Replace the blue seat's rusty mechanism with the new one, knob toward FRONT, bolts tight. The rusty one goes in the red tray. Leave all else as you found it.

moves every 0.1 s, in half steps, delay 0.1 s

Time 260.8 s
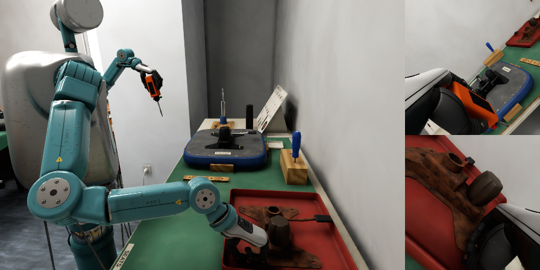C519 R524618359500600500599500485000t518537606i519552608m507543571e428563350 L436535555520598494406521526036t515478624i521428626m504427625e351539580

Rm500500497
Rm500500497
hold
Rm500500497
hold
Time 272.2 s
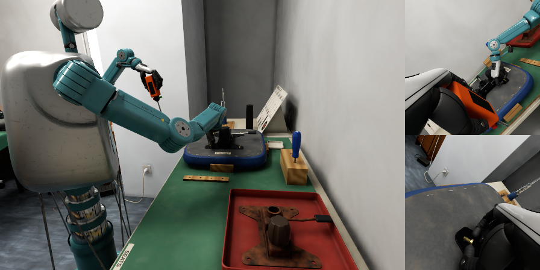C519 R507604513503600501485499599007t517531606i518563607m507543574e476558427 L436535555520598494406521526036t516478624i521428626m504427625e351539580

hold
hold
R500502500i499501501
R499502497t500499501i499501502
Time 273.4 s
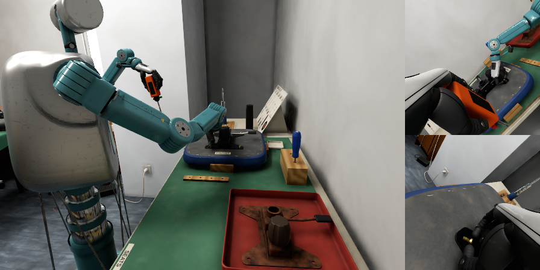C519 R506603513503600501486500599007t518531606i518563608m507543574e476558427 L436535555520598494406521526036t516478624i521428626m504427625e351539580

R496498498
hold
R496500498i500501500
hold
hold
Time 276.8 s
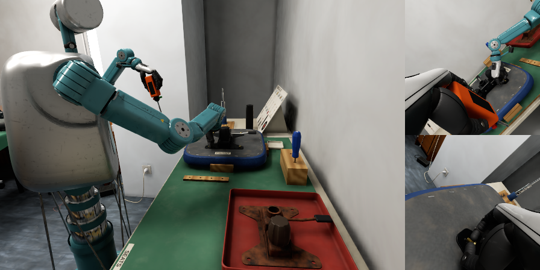C519 R506604513503600501485499599000t518535606i519555607m507543569e476559427 L436535555520598494406521526036t516478624i521428626m504427625e351539580

R498500495i500499500
R496500494
hold
R498500499t500501500
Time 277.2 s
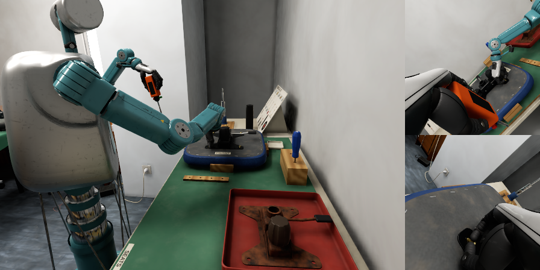C519 R505604512503600501485500599000t518535606i519555607m507543569e476559426 L436535555520598494406521526036t516478624i521428626m504427625e351539580

hold
Ri500499500
hold
Rt500499500i500501500m500500501
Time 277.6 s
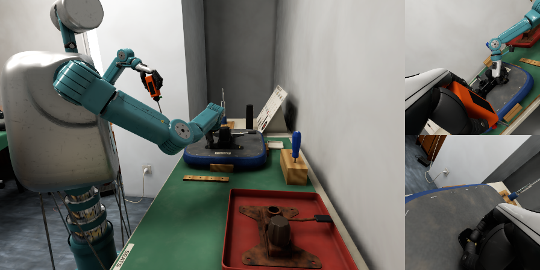C519 R505604512503600501485500599000t518536606i519554607m507543569e476559426 L436535555520598494406521526036t516478624i521428626m504427625e351539580

Rt499497500i499506500m500500502
Rt500495501i499509500m499501503
Rt500496501m500500502
Rm500500502
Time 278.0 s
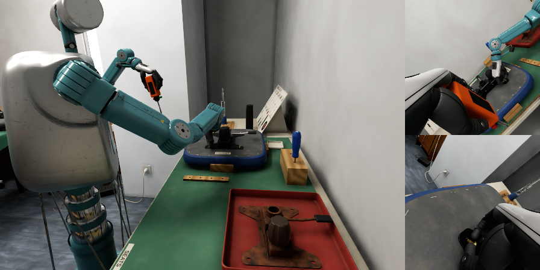C519 R505604512503600501485500599005t518532606i518561607m506544572e476559426 L436535555520598494406521526036t516478624i521428626m504427625e351539580

Rm500500502
hold
hold
R502498501500504500500m500500501
R504498502500508500500
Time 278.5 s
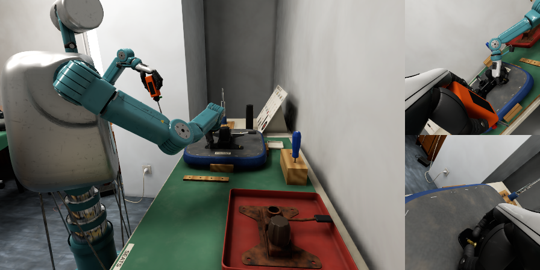C519 R505603512503600501487500599007t518531606i518563607m506544574e476559426 L436535555520598494406521526036t516478624i521428626m504427625e351539580

R506498501500508500500
R508500501500508500500
R508500501500508500500
R504500502500508500500
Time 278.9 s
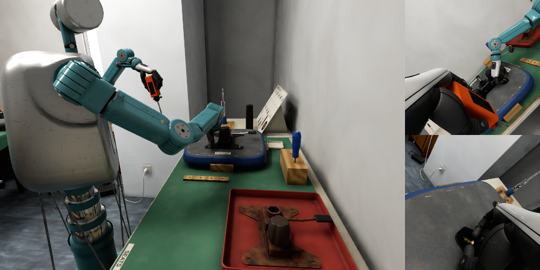C519 R507603512503600500493500600007t518531607i518563607m506544574e476559426 L436535555520598494406521526036t516478624i521428626m504427625e351539580

hold
hold
hold
R502502501
hold
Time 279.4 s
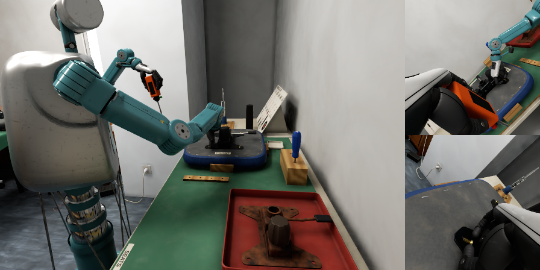C519 R507603512503600500495500600007t518531607i518563607m506544574e476559426 L436535555520598494406521526036t516478624i521428626m504427625e351539580

R500502500
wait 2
Rt500503500i500498501
Rt499505500i500496501
Ri500496501
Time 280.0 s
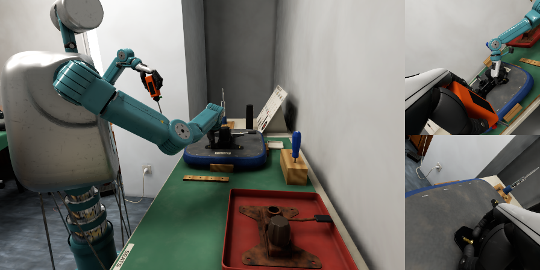C519 R507603513503600500494500600004t518533606i518562608m506544574e476559426 L436535555520598494406521526036t516478624i521428626m504427625e351539580

Rt500503500i501495500
Ri501495500
Rt500497500i500499500
Rt500498499i500500499m500500498 Lt504470490i498524492
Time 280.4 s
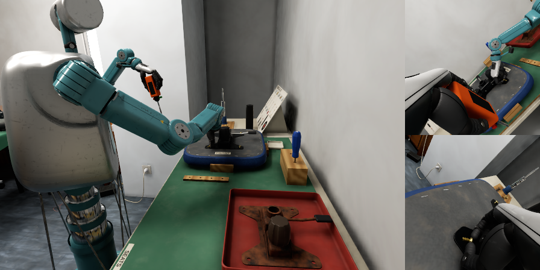C519 R507603513503600500494500600001t517535607i519558608m506544574e476559426 L436535555520598494406521526036t516478624i521428626m504427625e351539580

Rm500500497
Rt500502499i500498499m500500497
Ri500498500m500500497
Lm501505499
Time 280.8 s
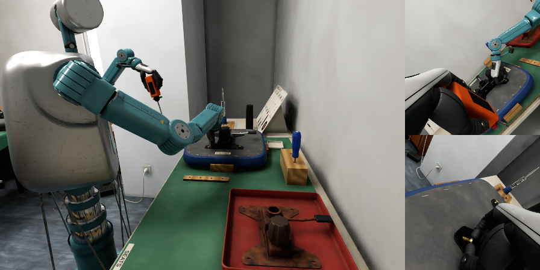C519 R507604512503600500494500600001t517534606i519557607m506544571e476559426 L436535555520598494406521526036t517478624i519428626m504427625e351539580

hold
hold
hold
hold
